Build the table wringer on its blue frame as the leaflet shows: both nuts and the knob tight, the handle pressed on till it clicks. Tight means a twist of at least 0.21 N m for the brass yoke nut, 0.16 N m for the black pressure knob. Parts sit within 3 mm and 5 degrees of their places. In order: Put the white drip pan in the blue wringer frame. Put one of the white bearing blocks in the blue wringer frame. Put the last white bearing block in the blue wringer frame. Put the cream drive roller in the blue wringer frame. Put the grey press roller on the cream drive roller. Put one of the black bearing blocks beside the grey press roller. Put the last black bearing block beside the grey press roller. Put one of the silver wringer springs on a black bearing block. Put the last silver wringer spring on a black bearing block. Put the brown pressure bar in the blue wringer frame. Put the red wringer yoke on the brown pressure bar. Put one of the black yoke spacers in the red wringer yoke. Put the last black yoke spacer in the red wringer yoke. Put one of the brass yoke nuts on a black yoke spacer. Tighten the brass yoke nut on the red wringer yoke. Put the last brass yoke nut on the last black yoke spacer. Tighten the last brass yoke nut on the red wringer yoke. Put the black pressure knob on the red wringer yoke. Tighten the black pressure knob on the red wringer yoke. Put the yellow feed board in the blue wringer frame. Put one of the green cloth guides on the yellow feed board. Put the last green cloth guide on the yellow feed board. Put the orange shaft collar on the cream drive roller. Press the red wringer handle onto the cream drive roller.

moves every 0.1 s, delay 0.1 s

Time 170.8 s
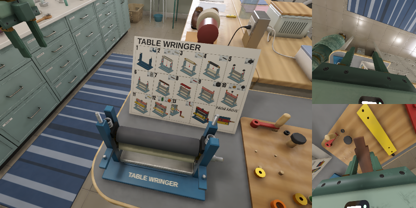C548 R620578294500600500569500427035e637524223 L415555352500600500520500598054e386516287 E514547

R448480499499514501500e494487516
R448480500499514501500
R448480500500513501500
R448480499500513501500
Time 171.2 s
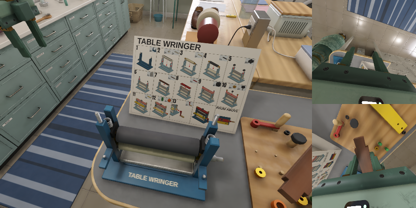C548 R597569294500600500551500414035e633518231 L415554352500600500520500598054e386516287 E514547

R448480499500514501500
R448480500500514501500
R448480500499513501500
R448480500499513501500e476481531
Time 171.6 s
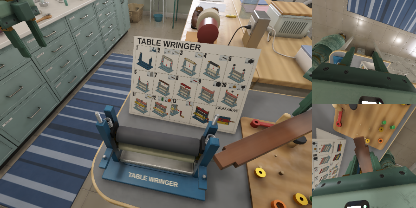C548 R575560293500600500532500405035e626512243 L415554352500600500520500598054e386516287 E514547

R448480500500513501500
R447480500500514501500
R447480500500514501500
R448480500500513501500
